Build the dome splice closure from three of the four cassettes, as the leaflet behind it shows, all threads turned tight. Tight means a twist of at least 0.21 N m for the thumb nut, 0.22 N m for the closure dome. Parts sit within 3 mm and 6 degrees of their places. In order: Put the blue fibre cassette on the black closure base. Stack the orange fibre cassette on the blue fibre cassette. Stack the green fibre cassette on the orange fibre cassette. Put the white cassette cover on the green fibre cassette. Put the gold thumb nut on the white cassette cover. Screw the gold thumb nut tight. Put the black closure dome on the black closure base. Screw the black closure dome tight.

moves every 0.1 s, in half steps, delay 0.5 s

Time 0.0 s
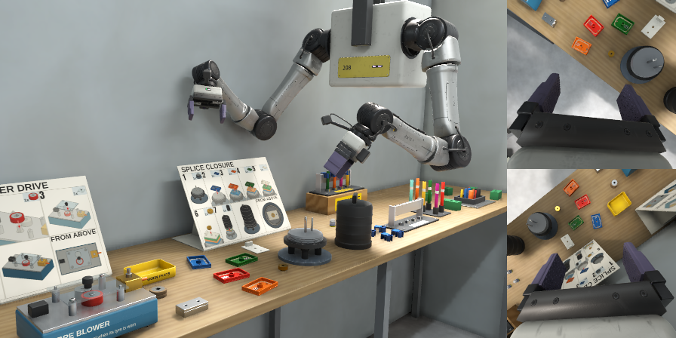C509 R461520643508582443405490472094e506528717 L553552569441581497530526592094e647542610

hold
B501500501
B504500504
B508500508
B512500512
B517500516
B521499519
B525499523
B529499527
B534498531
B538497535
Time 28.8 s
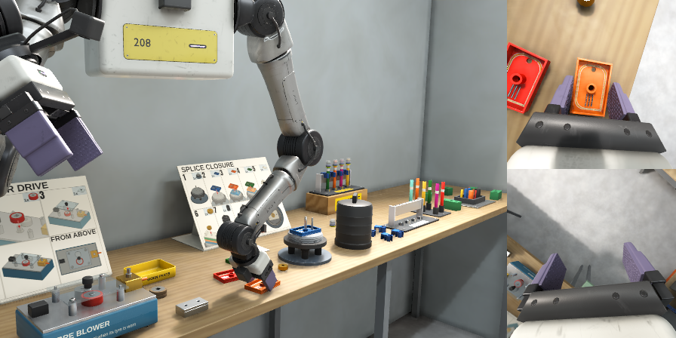C509 R452520377557582493503490401094e392528438 L507624555537580547579500439056e532536581

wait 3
L500488500
L500474502
L507450512500502500500
L515432523500504500500
L524418543500506500500
L533416556502508500500
L540420570502508500500
L544428576500508498500
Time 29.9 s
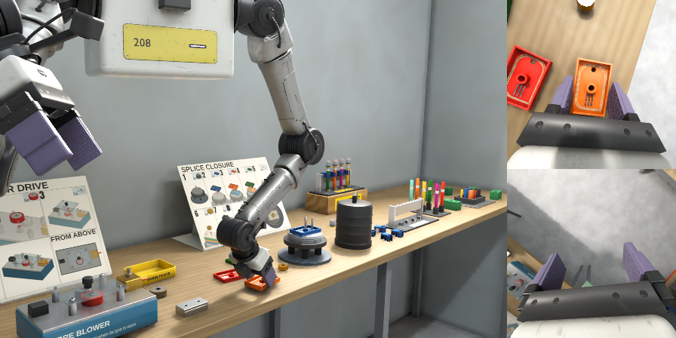C509 R452520377557582493503490401094e392528438 L507620555536580547579500439056e533535582

L547440586500508498500
L549450590500510500500e562418539
L553464593502510500500
L555474595502508500500
L553484597500508500500
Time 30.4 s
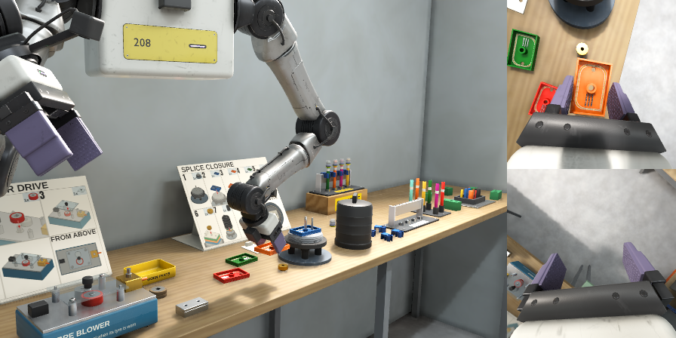C509 R452520377557582493503490401094e392528438 L514600568539580545575500434056e546523594

L553492595500508500500
L551496589500508500500
L544498580500506500500
L536500566500504500500
L529500551500504500500
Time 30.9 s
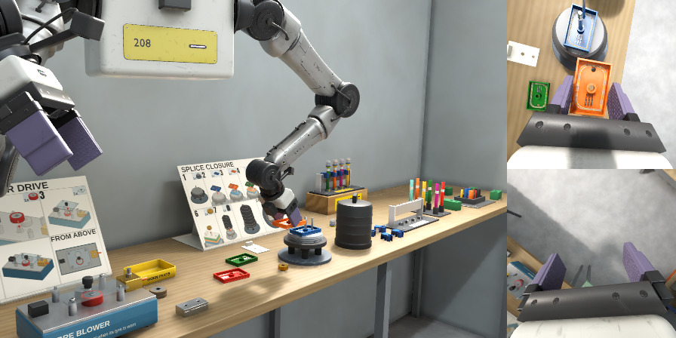C509 R452520377557582493503490401094e392528438 L528590592543580542570500428056e560502605

L520500533
L511500521
hold
hold
L500500500
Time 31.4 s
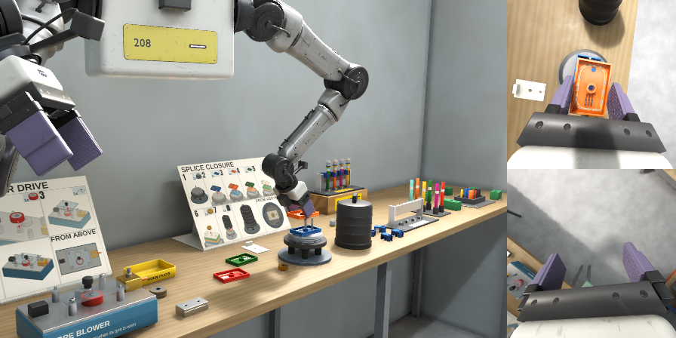C509 R452520377557582493503490401094e392528438 L539589613545580539566500425056e567489608

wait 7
L502504500500502500500
L502508500
L500510500
L500510500
L500512500
L500512500
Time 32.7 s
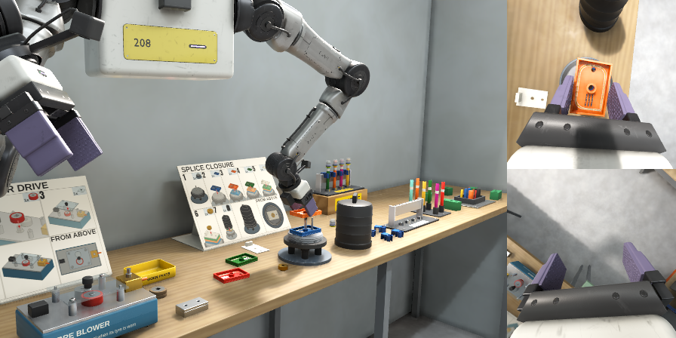C509 R452520377557582493503490401094e392528438 L541589616545580539565500424056e568486608

L500512500
L500512500
L500512498
L500512498
L500512500
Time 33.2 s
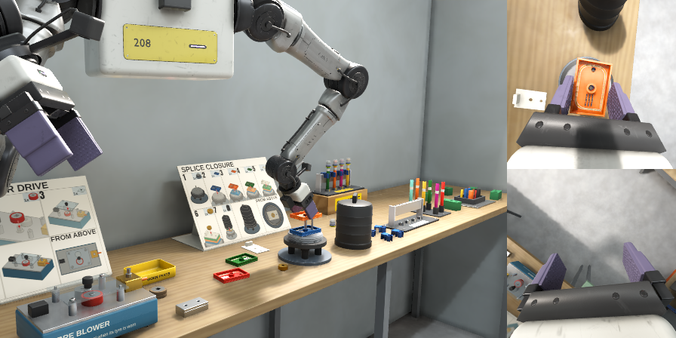C509 R452520377557582493503490401094e392528438 L541592616546580538564500423056e567488608

L500512500
L500510500
L500510500
L500512500
L500512500
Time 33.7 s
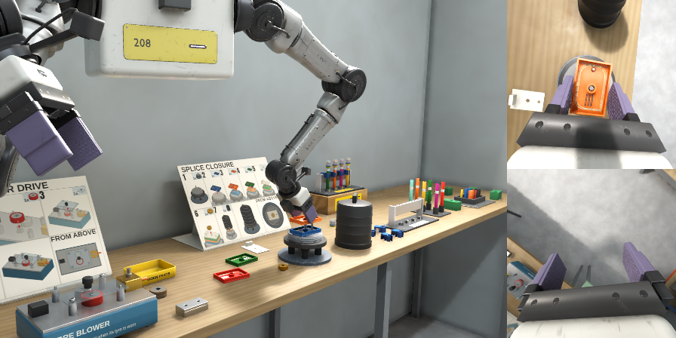C509 R452520377557582493503490401094e392528438 L541595616546580538564500423056e565490608

L500512500
L500512500
L500508500
L500504500
hold
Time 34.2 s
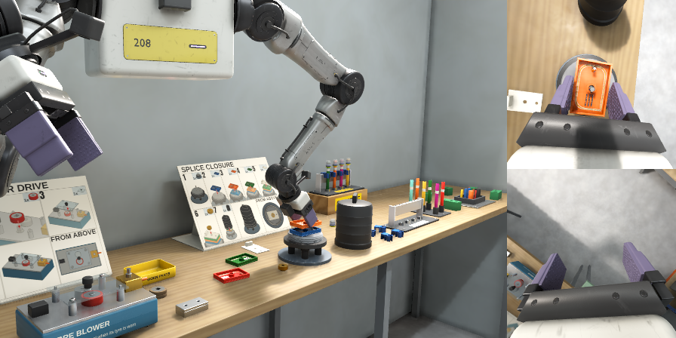C509 R452520377557582493503490401094e392528438 L541598616546580538564500423056e564492609

hold
hold
L500500500500500500515
hold
hold
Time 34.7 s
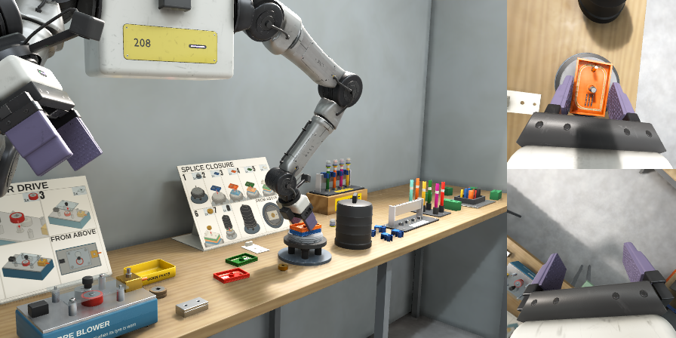C509 R452520377557582493503490401094e392528438 L541600616546580538564500423056e563494609

hold
hold
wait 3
L500492500
L500482500
L492468498502492500523
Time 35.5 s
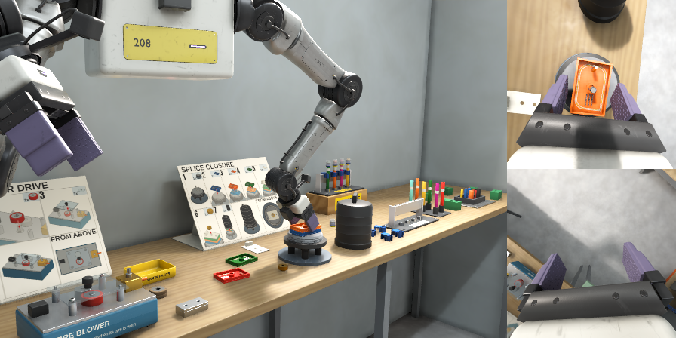C509 R452520377557582493503490401094e392528438 L541600616546580538564500423071e563494609

L480460497502480500500
L462466492500466500500
L447486491500454500500
L437502487502446500500
L435512485502442500500
L437516485502442498500
L439518487502442500500
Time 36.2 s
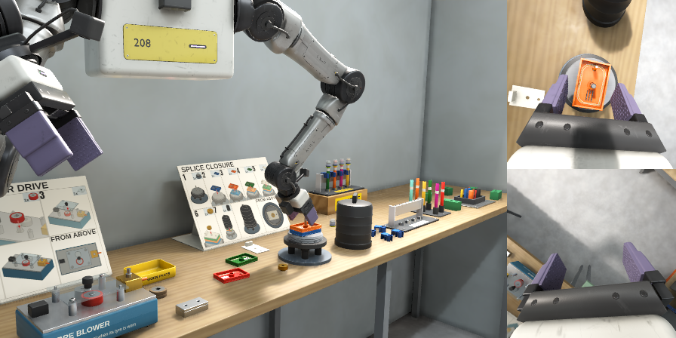C509 R452520377557582493503490401094e392528438 L539595616543580542569500428071e565491609

L439520487500442500500
L441524487500444500500e482522499
L441528485502444500500
L443530483502442500500
L443532485500442500500
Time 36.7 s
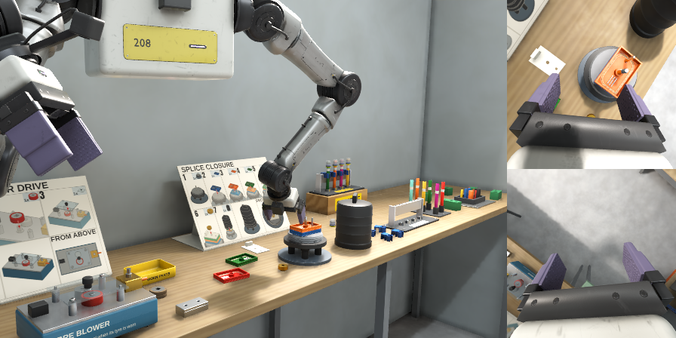C509 R452520377557582493503490401094e392528438 L524595613520579557594500467094e561495609

L443534485500444502500
L447534485500446502500
L453532484500450500500
L459528488500456500500
L467524488500464500500
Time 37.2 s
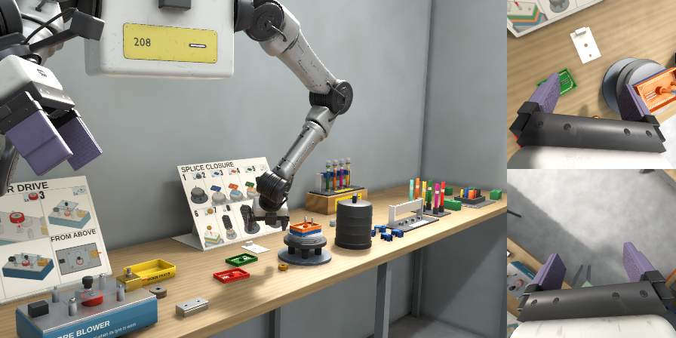C509 R452520377557582493503490401094e392528439 L509601609489579561598500518094e556501610

L478518491500474502500
L486512495500484500500
L492506498500492500500
hold
hold
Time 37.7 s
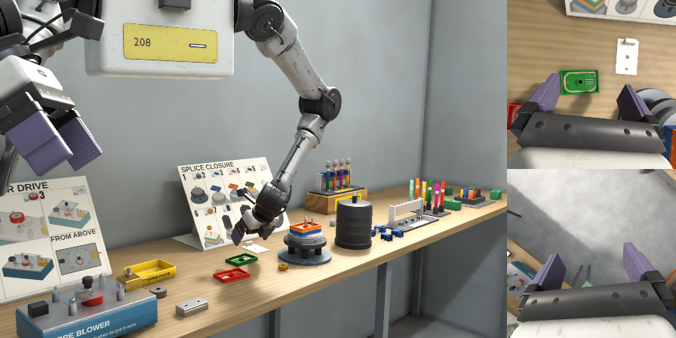C509 R452520377557582493503490401094e392528439 L496609605462578550580500561094e548506612

hold
hold
hold
hold
hold
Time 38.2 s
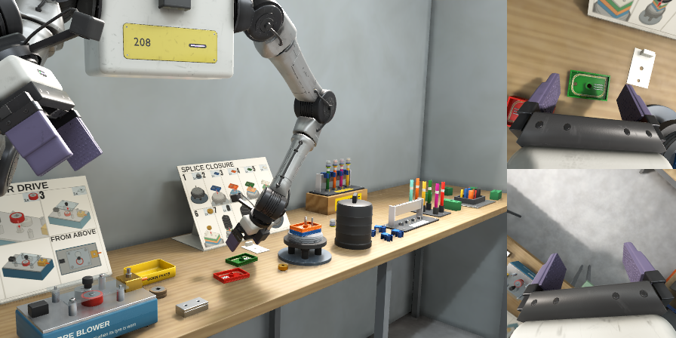C509 R452520377557582493503490401094e392528439 L492612604456578544570500571094e545507613

L498508502
L496516504
L494528504500498500500
L494538506
L494542504
L496536502
L500526500
L500516500
hold
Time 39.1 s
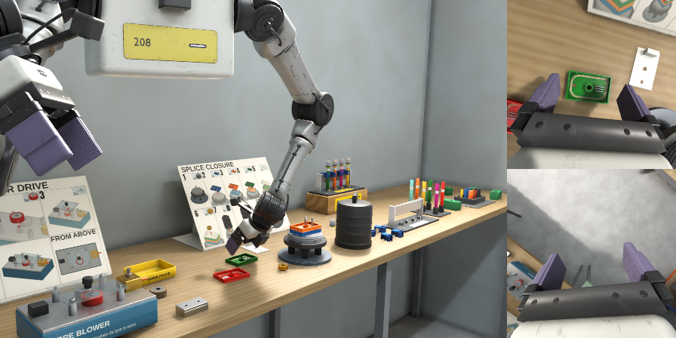C509 R452520377557582493503490401094e392528439 L492617605455578544570500571094e544509612

hold
hold
L502500500500500500486
hold
L500500500
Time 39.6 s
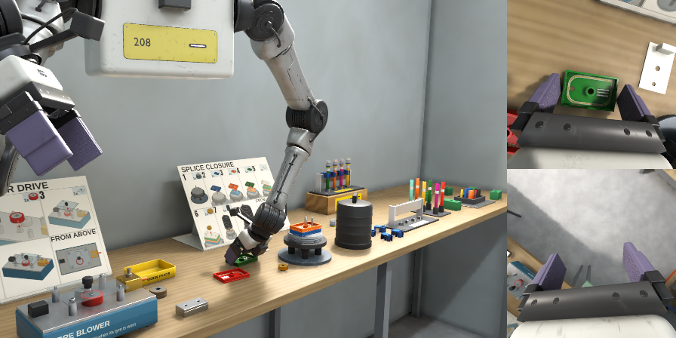C509 R452520377557582493503490401094e392528439 L491624605455578544570500572094e539515610

hold
hold
L500500500
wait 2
L500488500
L502476500500504500500
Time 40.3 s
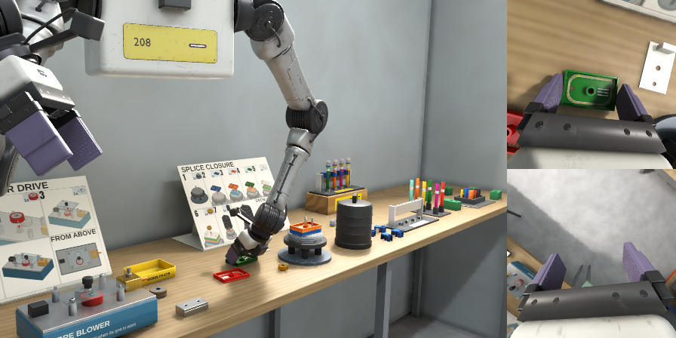C509 R452520377557582493503490401094e392528439 L491624605455578544570500572086e539515610

L508460504500518500500
L512450507500532500500
L517452509500544500500
L520458509500552500500
L522464507500556500500
L522466507502556500500
L524470509502556500500
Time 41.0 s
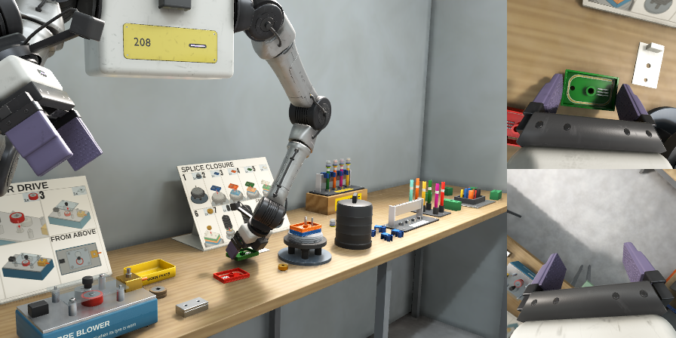C509 R452520377557582493503490401094e392528439 L492618605459578547576500565085e542512611

L526470509500554500500
L528472509500554500500
L528474507500556500500
L528476507500556500500
L528476507500556500500
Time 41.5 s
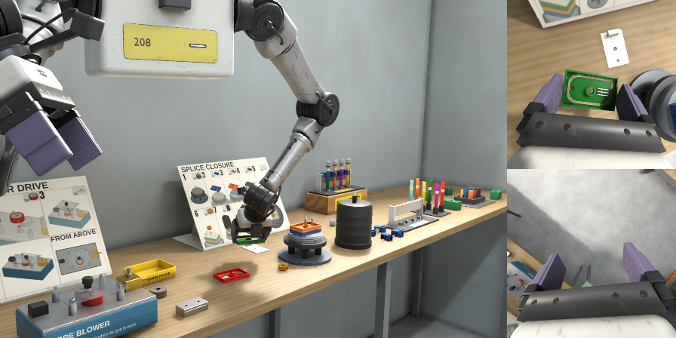C509 R452520377557582493503490401094e392528439 L497608607485578561597500524085e547509610

L530476506500554500500
L530478504500554498500
L532480504500556498500
L532482504502556500500
L532484506502554500500
